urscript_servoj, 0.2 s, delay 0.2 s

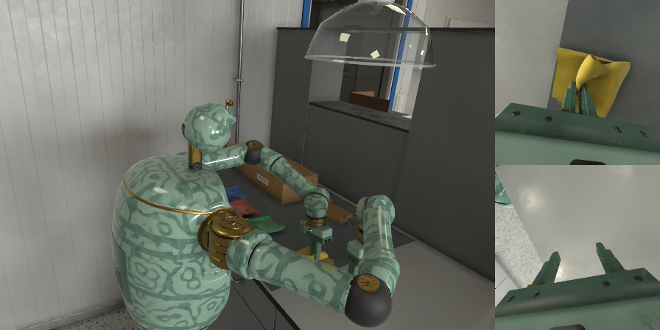R joints 97 70 -78 115 -129 124 -87, 425 -342 1040, -1 0 -100, 100 -1 -1, 68. L joints 111 -6 -119 73 -84 69 -125, 490 -86 934, 1 -12 -99, -7 99 -12, 8. Torso joints 316. Base. Camera -259 -858 1644, 48 81 -34, 87 -49 5
servoj([1.6876, 1.2137, -1.3680, 2.0008, -2.2509, 2.1662, -1.5247]) # right
rq_move(97) # right
servoj([1.9304, -0.1083, -2.0817, 1.2685, -1.4660, 1.2078, -2.1862]) # left
rq_move(237) # left
set_torso([0.316])
set_base([0.000, 0.000, 0.0000])

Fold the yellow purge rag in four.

servoj([1.9191, -0.0832, -2.0776, 1.2976, -1.4755, 1.1669, -2.1646]) # left
rq_move(244) # left
set_base([0.000, 0.000, -0.0003])
